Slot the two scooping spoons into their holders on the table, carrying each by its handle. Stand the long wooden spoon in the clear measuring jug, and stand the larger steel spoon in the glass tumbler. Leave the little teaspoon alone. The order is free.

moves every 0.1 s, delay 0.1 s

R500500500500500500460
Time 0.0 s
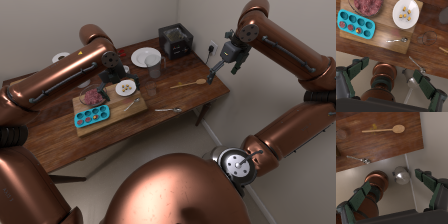C562 R567619359500600500590500543138e630582303 L445627342500600500590500543138e390576273

R492502499500498500460
R481506498500494500460
R464514497500489500460
R449521496500483500460
R440528496500479500460
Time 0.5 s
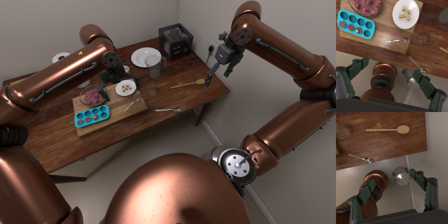C562 R558622359500600500586500551106e627583308 L445627343500600500590500543138e390576273

R436532495500476500460
R437535495500475500460 L500499499
R439537495500474501460
R441538495500474501460e467514536
R443539495500474501467e465516535
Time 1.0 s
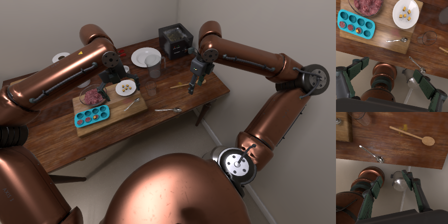C562 R533636358501600500563500578060e614588325 L445627342500600500590500543138e390575273

R444541495500475501500e463518534
R445543496501475501500e462519532
R446546496501475501500e461523531
R447548496501474501500
R449551496500475501500
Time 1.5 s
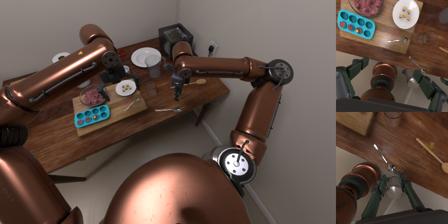C562 R511654356501600500532500595036e598596338 L446627342500600500590500543138e390575273

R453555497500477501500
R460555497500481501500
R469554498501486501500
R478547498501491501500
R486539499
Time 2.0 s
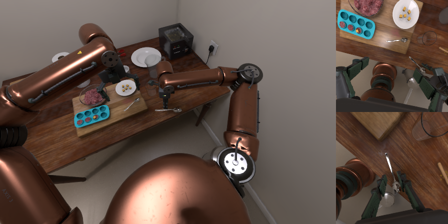C562 R496675355501600500507500600036e584609346 L446626342500600500590500543138e391575273

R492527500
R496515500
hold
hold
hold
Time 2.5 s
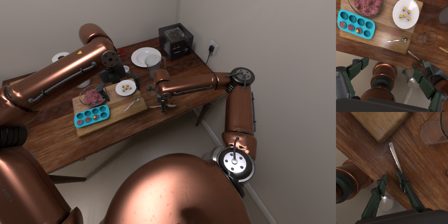C562 R493682355500600500505500600036e583613347 L446626342500600500590500543138e390575273

R499499501 L498500499
R490493508500497500500 L490500495
R479490515500493500500 L480500490
R471497520500491500500 L469500484
R471510520500492500500 L462500481
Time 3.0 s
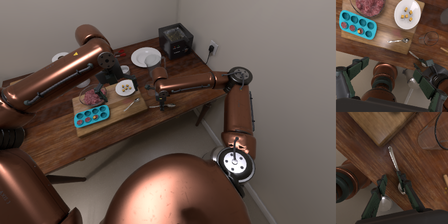C562 R488680359500600500500500600036e577613348 L441627340500600500590500543138e386576270

R479519515e477510504 L464500482
R488521509 L471499485
R495516503 L483499490
R498512501501500501464
R500508500
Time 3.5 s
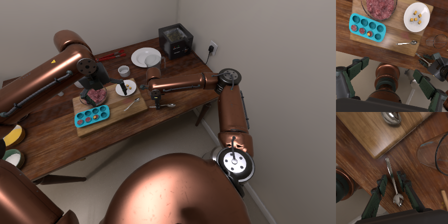C562 R483688364500600500496500600036e571617350 L430627335500600500590500543138e379577263

hold
L500499500
hold
hold
R500501500
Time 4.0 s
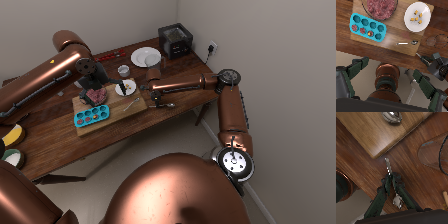C562 R483689364500600500496500600009e572618350 L430627335500600500590500543138e379577263

hold
hold
L500500500
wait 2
R500493500
R500484500
R499470501500500501500
R498457502500500503500
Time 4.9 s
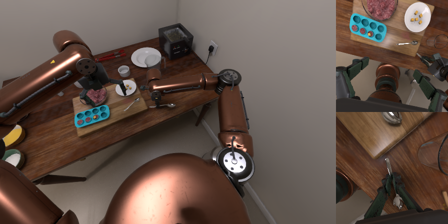C562 R483686363499600500496500600009e572616350 L430627335500600500590500543138e379577263

R495446504499500506500
R493437507499500510500
R490432510499500513500e513474496
R488430513499500516500e515475495
R484431516499499519500e516477494
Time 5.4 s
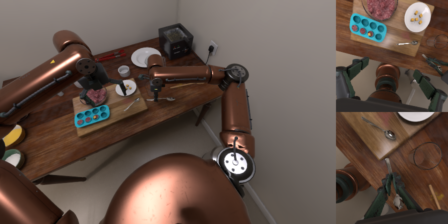C562 R480663366488599500496500600009e576606348 L430627335500600500590500543138e379577263

R481434518498499521500e516484494
R479439521498500523500
R477444523498500524500
R476452526499500525500
R475460527499500525500
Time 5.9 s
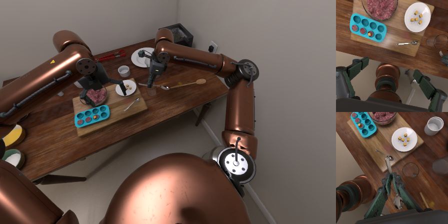C562 R472639374459591498495501600009e581603347 L429627335500600500590500543138e379577263

R474471528499500525500
R473481528499500525500
R472495530499501525500
R472507530499501525500
R476519527499501521500e501534501
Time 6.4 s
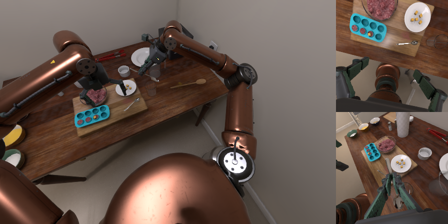C562 R462629386431572496495500600009e582612347 L430627335500600500590500543138e379577263

R480525522499500516500
R488521514
R493512506
hold
R500501499501501500500
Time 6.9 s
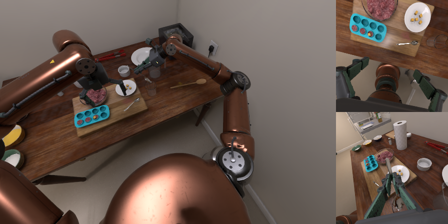C562 R455636393419559496495500600009e581619347 L430627335500600500590500543138e379577263

hold
hold
hold
R501508500
R502518500
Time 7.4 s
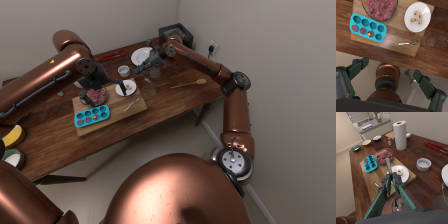C562 R455637393419559497496500600009e582619347 L430627335500600500590500543138e379577263

R504531500
R506539500
R507544500
R508545500e509519495
R507541500e508516495
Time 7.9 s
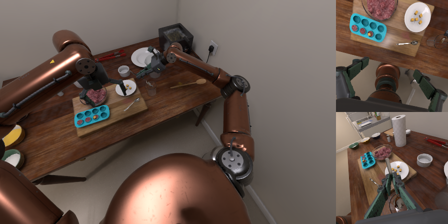C562 R457650393419559497496500600009e584627346 L430627335500600500590500543138e379577263

R507534500
R505525499
R504519499
R502513499
R502508500
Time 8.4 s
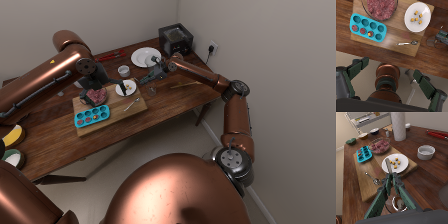C562 R460662393419559497496500600009e586632344 L430627335500600500590500543138e379577263

R501504500
hold
hold
hold
hold
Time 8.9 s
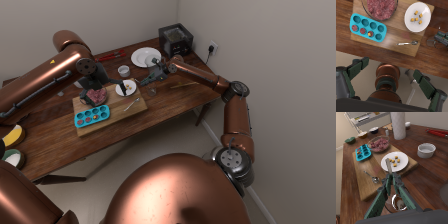C562 R460664393419559497496500600009e587632344 L430627335500600500590500543138e379577263

R499500500500500500527
hold
hold
hold
hold
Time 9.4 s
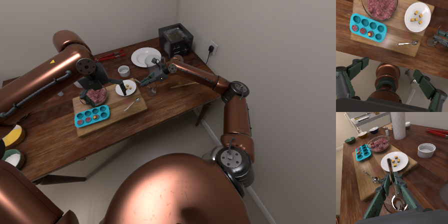C562 R460664393419559497496500600026e586632344 L430627335500600500590500543138e379577263

hold
hold
hold
R504496499
R510492500
R521483501
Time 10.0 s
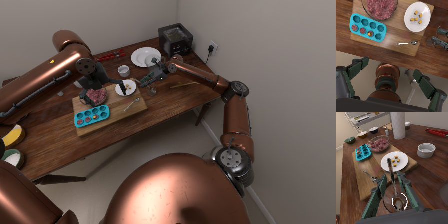C562 R461663393419559497496500600036e587632344 L430627335500600500590500543138e379577263

R533473502
R538467502
R536466501
R526473501
R514484500
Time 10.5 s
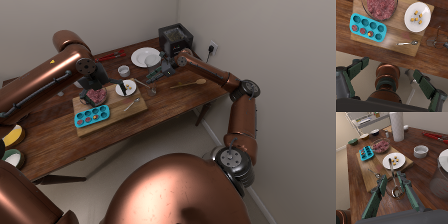C562 R473652394419559497496499600036e597626341 L430627335500600500590500543138e379577263

hold
hold
hold
R511503503500499497500e502492500
R522508507500498492500e502489500
R535512511501497486500
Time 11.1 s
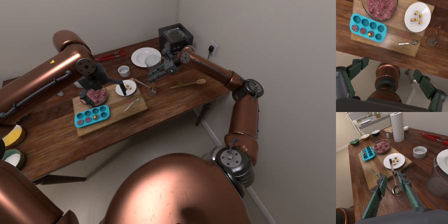C562 R476651394420560496495500600036e598623340 L430627335500600500590500543138e379577263

R543514514502496481500
R546514515502495477500
R547514515503495476500
R545513514503495476500
R544513513503495476500
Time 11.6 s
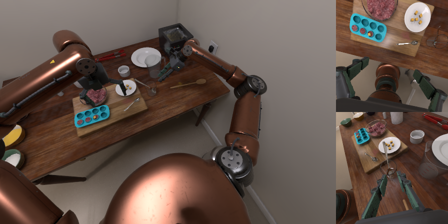C562 R493657400439579494489500599036e596617341 L430627335500600500590500543138e379577263

R542513513503495475500
R541513513504495475500
R540515513505495475500e486488506
R540517513505495476500e489490504
R540523512505495476500
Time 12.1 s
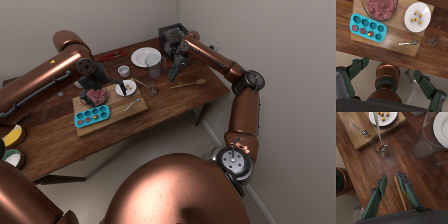C562 R510662405469595495482500598036e591613344 L430627335500600500590500543138e379577263

R538529512505495477500
R533536510505496479500
R527539509505496483500
R519538506503498489500
R513532504
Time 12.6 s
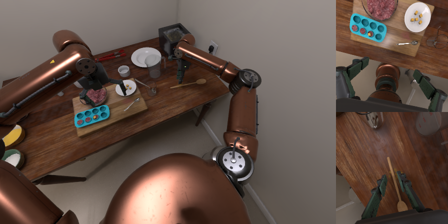C562 R524675409497600499476500597036e588615345 L430627335500600500590500543138e379577263

R507521502
hold
hold
hold
hold
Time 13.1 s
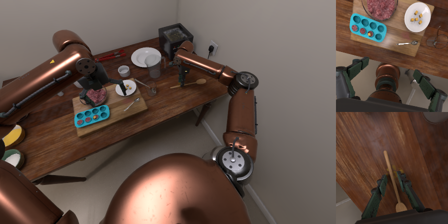C562 R527682410500600500476500597036e589617345 L430627335500600500590500543138e379577263

R499507499
R497513498
R497517498
R498514498
R499510499
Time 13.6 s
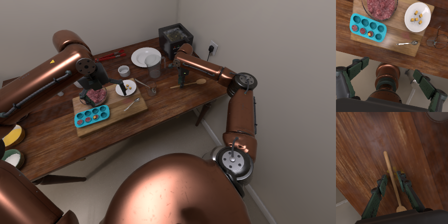C562 R526686409500600500476500597036e588619345 L430627335500600500590500543138e379577263

R499506499501500500464
hold
R500502500
hold
hold
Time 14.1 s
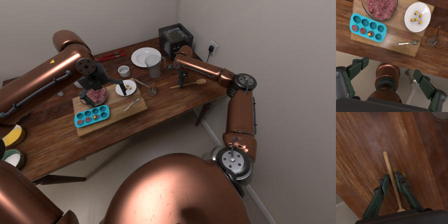C562 R526688409500600500476500597016e588620345 L430627335500600500590500543138e379577263

hold
hold
hold
hold
R499492500
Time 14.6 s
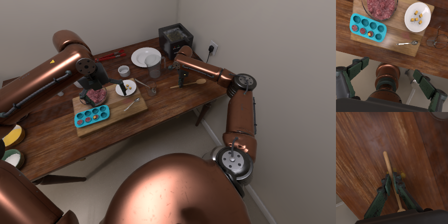C562 R526688409500600501476500597011e588620345 L430627335500600500590500543138e379577263

R499482500
R496467502499502502500
R493456503499503504500e497480501
R488444507498506508500e494476502
R484436510497508511500
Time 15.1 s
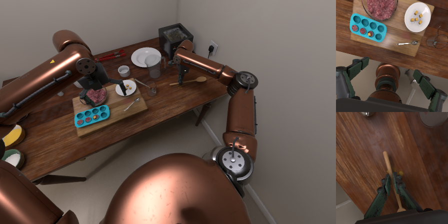C562 R524676411496600500479500598011e588615345 L430627335500600500590500543138e379577263

R478431513497510514500
R474431515497511515500
R469432517498512516500
R466433519499513517500
R463436521500513518500
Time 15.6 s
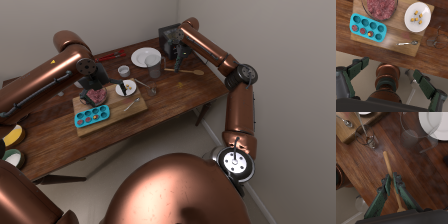C562 R513649417475597498494500600011e580607347 L430627335500600500590500543138e379577263

R461438524500514518500e474478503
R458441525501514519500
R456442527502515520500
R454445528503515520500
R452447530504515520500
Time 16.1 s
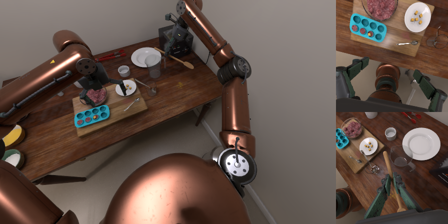C562 R497625428451587507514500599011e569599349 L430627335500600500590500543138e379577263

R450452531505516520500
R449456533506516521500
R447461534507516521500
R446465535508516521500
R444471536508516520500e475504500
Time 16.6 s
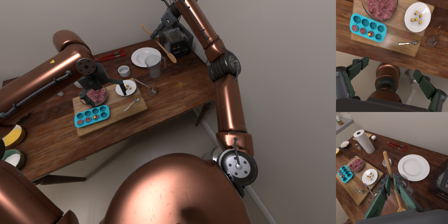C562 R476608441432569525535500594011e557596350 L430627335500600500590500543138e379577263

R443477537509516519500e472507500
R448485534508514516500e470507499
R456493529507511513500e470508498
R471499519505507508500
hold
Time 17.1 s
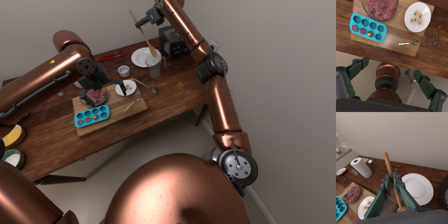C562 R457602454425551543550501587011e544597349 L430627335500600500590500543138e379577263

hold
R500500501
hold
hold
hold
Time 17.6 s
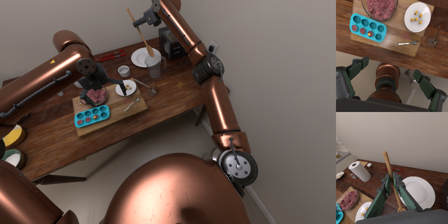C562 R456602455425550544551500586011e543598350 L430627335500600500590500543138e379577263

R500510499499500498500
R500522500498500496500
R501538499497500495500
R504546498498500496500
R506552496
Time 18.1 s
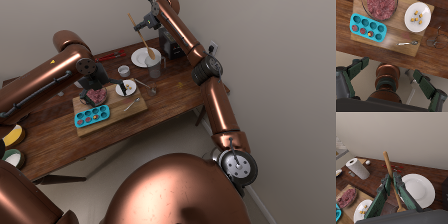C562 R456612455428554543551500586011e544602350 L430627335500600500590500543138e379577263

R508554495
R508554495e530534504
R507553494
R507547495
R506540495
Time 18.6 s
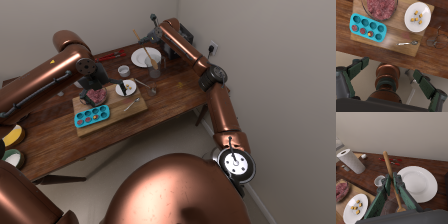C562 R459633453428555543551500586011e555616351 L430627335500600500590500543138e379577263

R505530497
R503522497
R502515498
R502510498
R501505499
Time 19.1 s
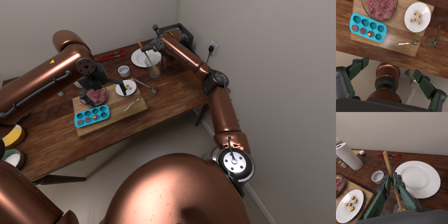C562 R460643452428555543551500586011e558622351 L430627335500600500590500543138e379577263

hold
hold
hold
R500500500500500500525
hold
hold
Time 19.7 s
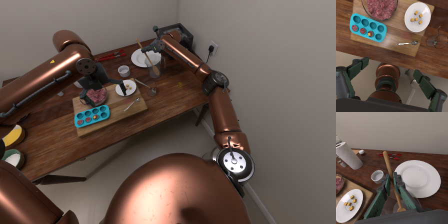C562 R460643452428555543551500586015e558622351 L430627335500600500590500543138e379577263

hold
hold
hold
R504497497
R509493494
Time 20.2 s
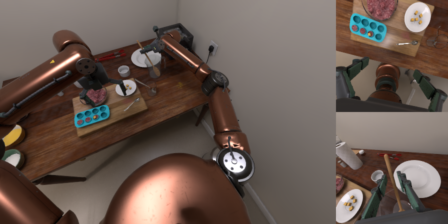C562 R460643452428555543551500586036e559622351 L430627335500600500590500543138e379577263

R519484489500500500540
R529474483500500500540
R536465479500500500540e548484494
R540460477500500500540e550480492
R537460478499500500537e543480491
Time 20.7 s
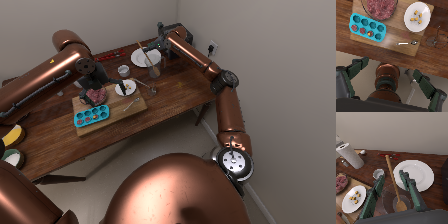C562 R471633446428554544552499585061e574618349 L430627335500600500590500543138e379577263

R532465480
R523474485
R514484491
R506493496500499500500
hold
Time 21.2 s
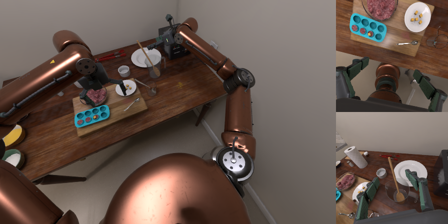C562 R480624441428555543552500585090e583614347 L430627335500600500590500543138e379577263

hold
hold
hold
hold
R499499499
